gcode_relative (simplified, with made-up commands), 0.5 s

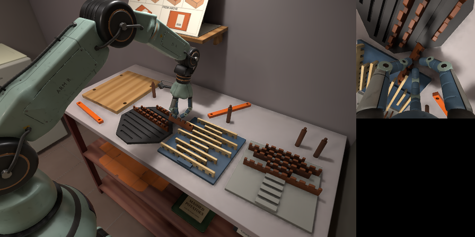R 550 -27 902, -22 3 -98, 97 -7 -22, 18, tips 0 -17 146, 15 9 146, -15 8 147. Camera -14 -469 1455, 61 48 -63, 60 -80 -3

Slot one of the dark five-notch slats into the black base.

G91 G1 X-2.4 Y0.4 Z-8.8 A-0.3 B-0.1 C0.0 S7.1
M100 (thumb) 0.0 6.2 0.0
M100 (index) -4.3 -1.7 0.4
M100 (middle) 5.9 -3.3 0.1
